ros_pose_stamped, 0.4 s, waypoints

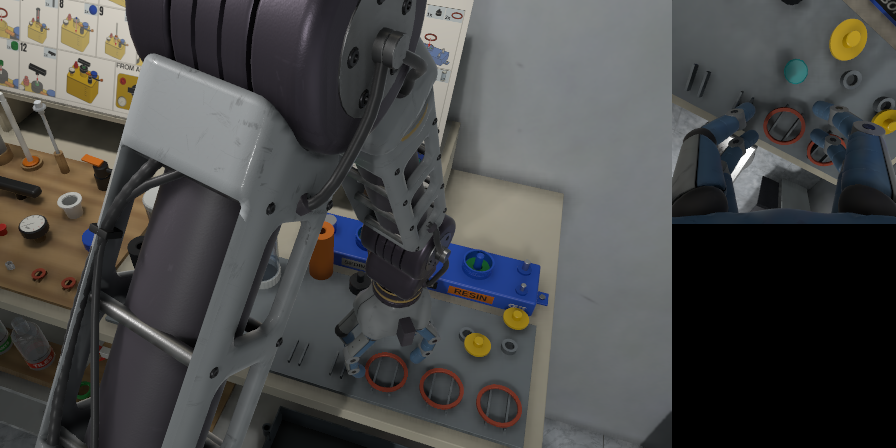R 729 -98 46, 5 4 -100, 56 -83 0, 64, tips 18 -40 147, 18 40 147, -18 40 147, -18 -40 147. Camera 287 -162 748, 66 21 -72, 32 -95 2
pose: {position: {x: 0.7290, y: -0.0982, z: 0.0463}, orientation: {x: -0.955, y: -0.295, z: -0.028, w: 0.011}}
gripper: {position: 0.0637}
thumb: {thumb_x: 0.0184, thumb_y: -0.0397, thumb_z: 0.1470}
index: {index_x: 0.0184, index_y: 0.0400, index_z: 0.1466}
middle: {middle_x: -0.0184, middle_y: 0.0402, middle_z: 0.1468}
ring: {ring_x: -0.0184, ring_y: -0.0402, ring_z: 0.1470}

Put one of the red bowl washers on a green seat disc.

pose: {position: {x: 0.7297, y: -0.0989, z: 0.0307}, orientation: {x: -0.954, y: -0.299, z: -0.024, w: 0.009}}
thumb: {thumb_x: 0.0184, thumb_y: -0.0388, thumb_z: 0.1470}
index: {index_x: 0.0184, index_y: 0.0396, index_z: 0.1467}
middle: {middle_x: -0.0184, middle_y: 0.0393, middle_z: 0.1467}
ring: {ring_x: -0.0184, ring_y: -0.0391, ring_z: 0.1470}
